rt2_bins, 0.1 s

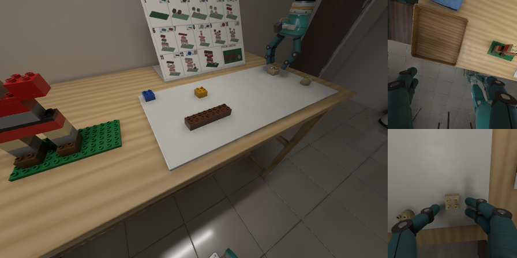R 390 -663 814, 1 -1 -100, 97 -25 1, 47, tips 0 -33 145, 12 32 146, -12 31 147. L 440 400 1124, 0 0 -100, 0 -100 0, 126, tips 0 75 145, 12 -74 147, -12 -74 147. Base. Head -39 46. Camera 169 -50 1000, 54 -44 -72, -63 -78 0

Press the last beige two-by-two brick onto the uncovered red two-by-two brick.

0 128 128 123 128 127 128 176 128 130 128 128 127 128 128 126 128 128 128 128 128 128 128 0 128 128 128 128 128 128 128 128 128 128 128 128 128 128
